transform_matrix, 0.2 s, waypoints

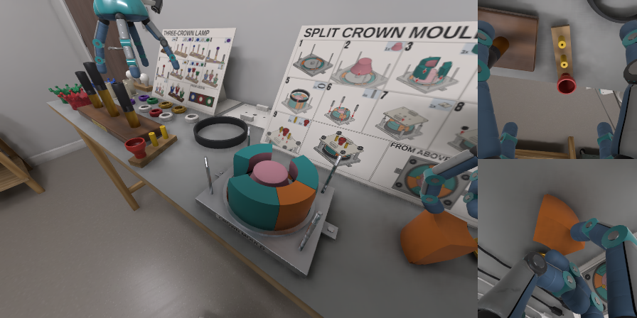R 313 -220 87, 0 -1 -100, 91 -42 0, 0, tips 0 22 81, 25 0 123, 0 -5 105, -30 0 123. L 510 307 195, 0 0 -100, 50 -87 0, 126, tips 0 73 123, 73 0 123, 0 -73 123, -73 0 123. Base. Head 11 38. Camera 161 17 250, 77 16 -62, 20 -98 0
right matrix: 0.424 0.906 -0.003 0.313 0.906 -0.424 -0.008 -0.220 -0.009 0.000 -1.000 0.087; gripper: 0.000; thumb: 0.000 0.022 0.081; index: 0.025 0.000 0.123; middle: 0.000 -0.005 0.105; ring: -0.030 0.000 0.123
left matrix: 0.868 0.497 -0.004 0.510 0.497 -0.868 -0.004 0.307 -0.005 0.001 -1.000 0.195; gripper: 0.126; thumb: 0.000 0.073 0.123; index: 0.073 0.000 0.123; middle: 0.000 -0.073 0.123; ring: -0.073 0.000 0.123
base: 0.000 0.000 0.000
head: 0.200 0.667

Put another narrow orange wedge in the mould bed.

right matrix: 0.440 0.898 0.000 0.313 0.898 -0.440 -0.004 -0.219 -0.004 0.002 -1.000 0.081; thumb: 0.000 0.023 0.082; index: 0.024 0.000 0.123; middle: 0.000 -0.010 0.101; ring: -0.029 0.000 0.123
left matrix: 0.867 0.498 -0.004 0.510 0.498 -0.867 -0.004 0.306 -0.006 0.001 -1.000 0.195; gripper: 0.125; thumb: 0.000 0.072 0.123
base: 0.001 0.000 0.000
head: 0.192 0.666
